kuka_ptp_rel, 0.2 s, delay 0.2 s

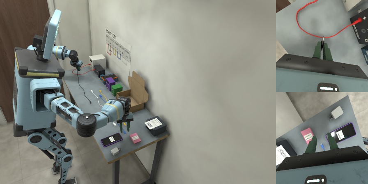R joints 96 74 -85 102 75 -95 134, 421 -501 966, -7 -26 -96, -96 27 0, 36. L joints 63 84 -58 115 61 -78 82, 416 500 940, 24 25 -94, 74 -68 1, 9. Torso joints 477. Base. Camera -29 -1261 1907, 47 67 -57, 85 -53 7

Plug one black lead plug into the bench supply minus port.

L: PTP_REL {A1 0.62, A2 -1.13, A3 1.06, A4 -9.53, A5 5.96, A6 4.48, A7 -21.66}
L: GRIP(0.1)
